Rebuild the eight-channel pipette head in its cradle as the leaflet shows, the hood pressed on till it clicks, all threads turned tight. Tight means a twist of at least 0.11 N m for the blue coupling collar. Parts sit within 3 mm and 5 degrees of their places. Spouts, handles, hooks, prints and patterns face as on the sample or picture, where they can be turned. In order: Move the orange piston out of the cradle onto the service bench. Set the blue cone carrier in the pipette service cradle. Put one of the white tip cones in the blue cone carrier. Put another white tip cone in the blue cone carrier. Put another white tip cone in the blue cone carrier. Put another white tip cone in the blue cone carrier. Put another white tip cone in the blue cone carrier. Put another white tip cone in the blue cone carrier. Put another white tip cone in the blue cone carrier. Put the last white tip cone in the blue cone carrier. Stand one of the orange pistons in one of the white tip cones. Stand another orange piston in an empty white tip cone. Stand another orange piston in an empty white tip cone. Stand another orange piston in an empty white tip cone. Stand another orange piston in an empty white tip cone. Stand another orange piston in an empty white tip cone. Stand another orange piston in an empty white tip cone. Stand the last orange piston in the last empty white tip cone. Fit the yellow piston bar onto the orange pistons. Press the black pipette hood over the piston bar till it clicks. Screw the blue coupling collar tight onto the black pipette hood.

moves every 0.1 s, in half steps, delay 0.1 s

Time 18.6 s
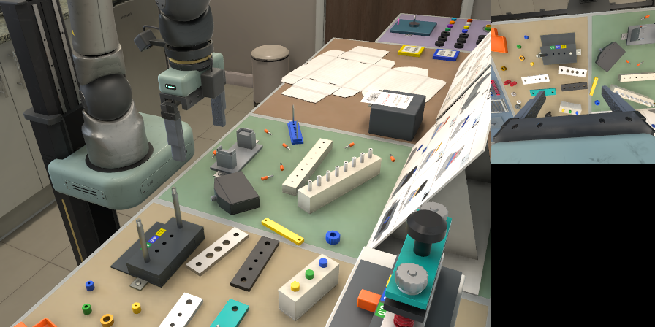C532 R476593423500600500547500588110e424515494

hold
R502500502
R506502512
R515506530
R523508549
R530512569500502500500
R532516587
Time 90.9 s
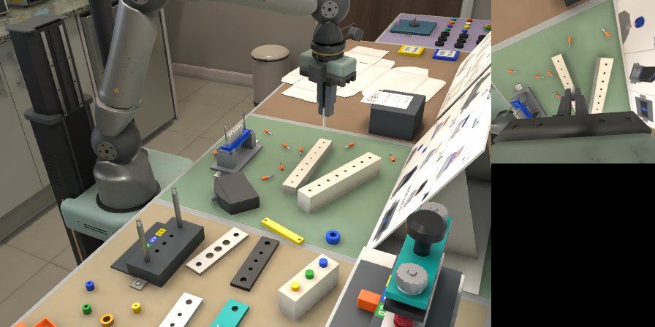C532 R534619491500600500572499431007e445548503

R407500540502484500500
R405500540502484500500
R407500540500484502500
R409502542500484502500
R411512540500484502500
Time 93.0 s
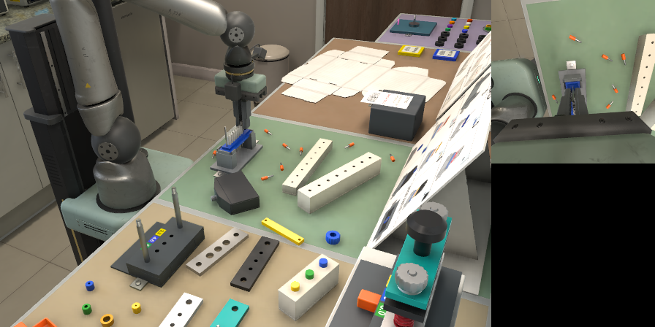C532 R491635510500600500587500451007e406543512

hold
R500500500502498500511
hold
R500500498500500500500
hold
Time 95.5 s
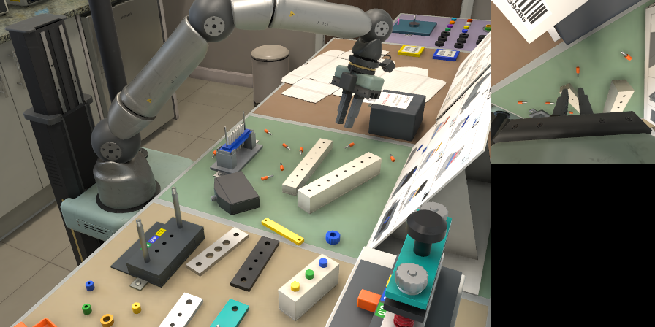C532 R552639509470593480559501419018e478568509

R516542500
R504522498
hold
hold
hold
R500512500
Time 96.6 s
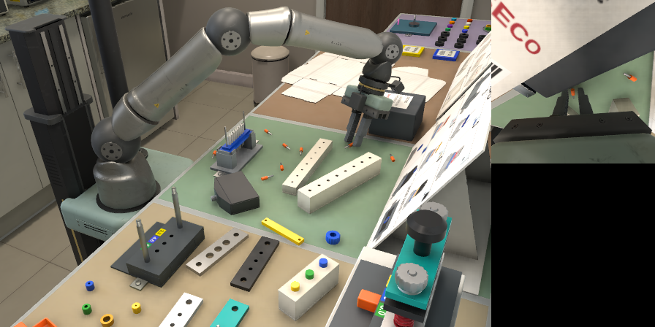C532 R556650509469593479557500418018e486577511

R500500500500498500482
hold
hold
hold
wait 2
R496482500
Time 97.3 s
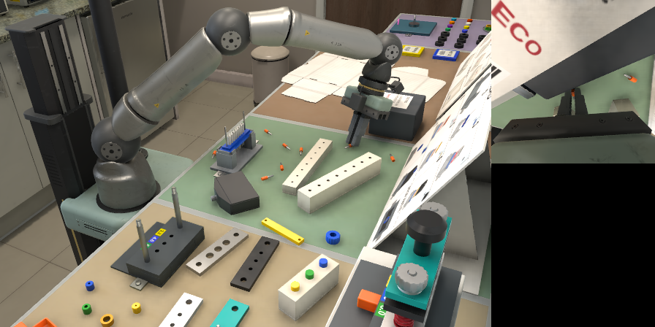C532 R556650509469593478558500418006e486577511

R492462500504500496500
R476446497512498488500
R460440493520494482500
R448448493525492477500
R446464495527492477500
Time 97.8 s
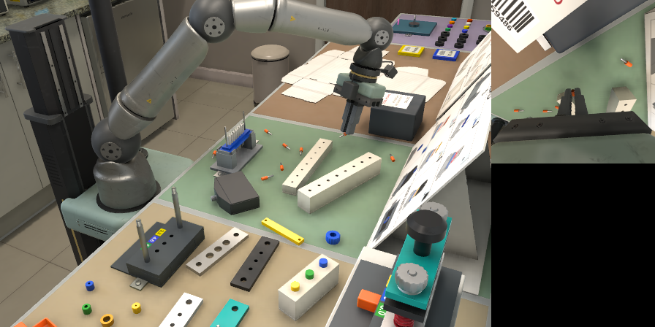C532 R551640508478596486560502420006e476566508

R446472495527492477500
R448476493527492477500
R446480493527492477500
R446484493527492475500
R446484495527492475500
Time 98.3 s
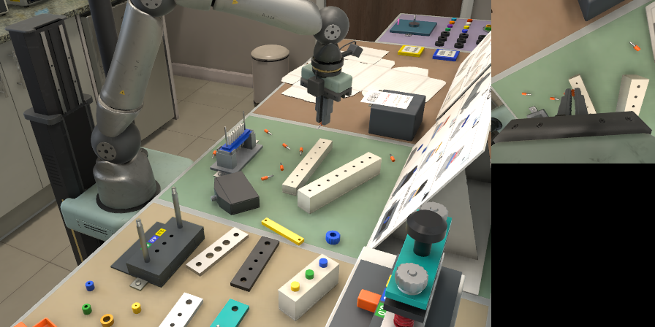C532 R536632507500599510567508426006e449550502

R446486495527492477500
R446488495527492477500
R446488493527492475500
R446486493527492475500
R446486495527490477500
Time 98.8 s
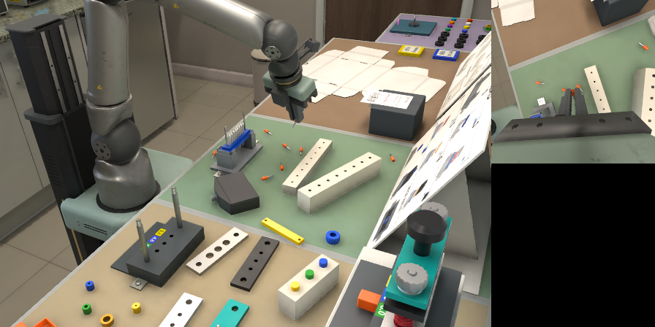C532 R522629506519592534573509433006e426544505

R444488493527490477500
R444488493527490477500
R444488495525492477500
R444488493525492477500
R444488493527490475500
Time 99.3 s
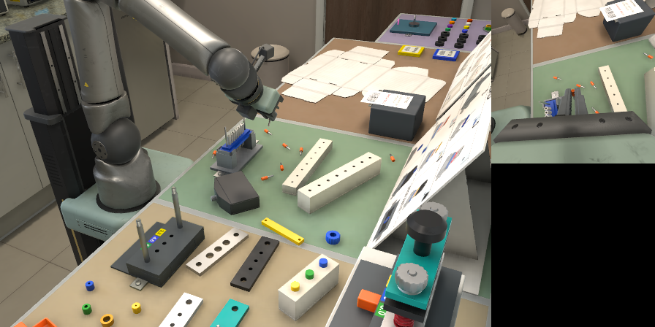C532 R506625504536572559581508442006e414543509

R444488491527490475500
R442490493527492477500
R444494493525492477500
R456500495520492484500
R472508497514494490500
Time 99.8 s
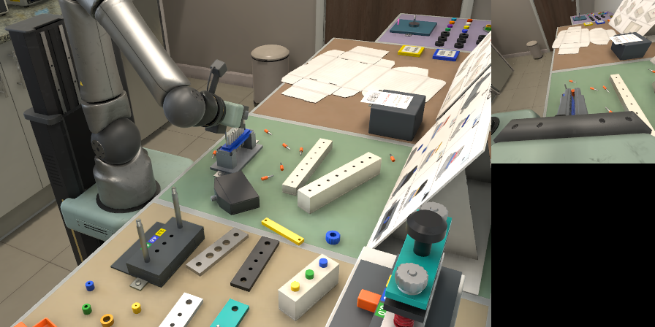C532 R490622502545545577586502449006e412543509

R486512498
R496514498
hold
R500502500500500500500
hold
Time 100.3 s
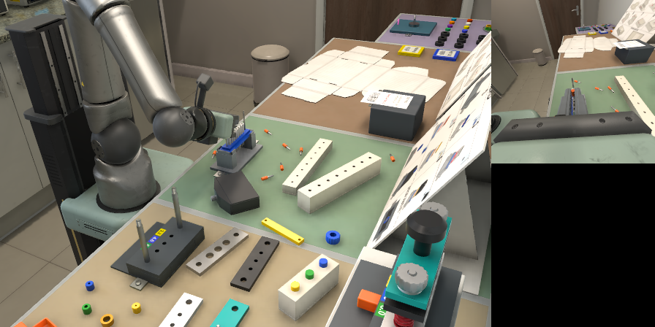C532 R486624501544538581588501452006e415543505

hold
R500504498
R500508498
R500510498
R500510500
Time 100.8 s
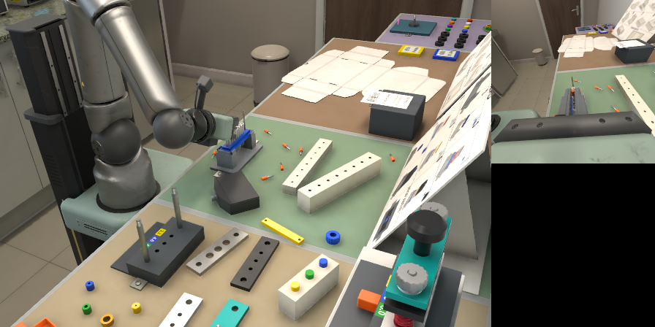C532 R486625501545538581588501452006e416543505

hold
hold
hold
R500508500
R500514500
R500516500
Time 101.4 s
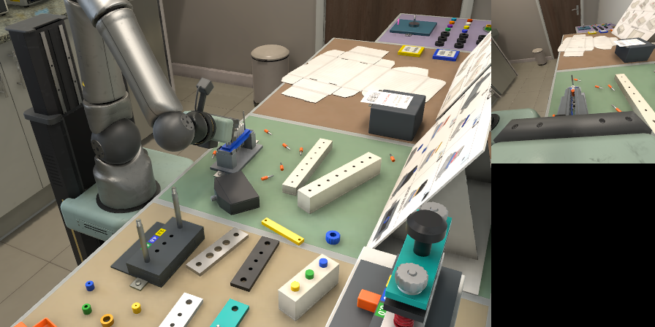C532 R486627501545538581588501452006e417543504

R500516500
R500512500
hold
hold
R500500500500500500500
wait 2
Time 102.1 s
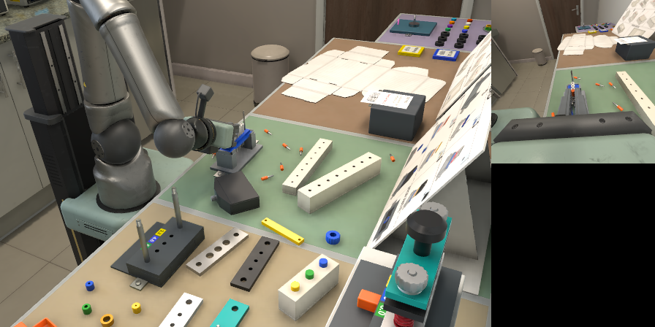C532 R486630501545537581588501452006e419543502

hold
R500500500500500500512
hold
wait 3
R500486500
R502468500498498500500
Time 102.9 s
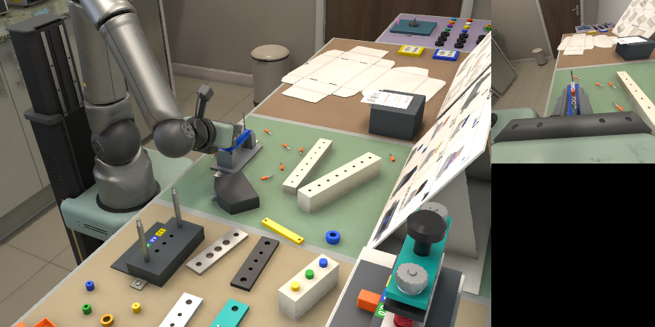C532 R486630501545537581588501452018e419543502

R514454494492492502500
R528450487488484504500
R540480481484476504500
R547518477480472504500
R551540475478472505500
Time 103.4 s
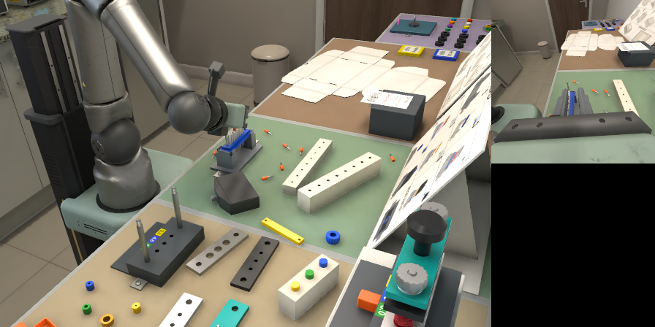C532 R491620498534545582593499462018e418543503

R549542477478472505500
R551544475478472505500
R551544473478472505500
R547552475478472505500
R543566475480474504500
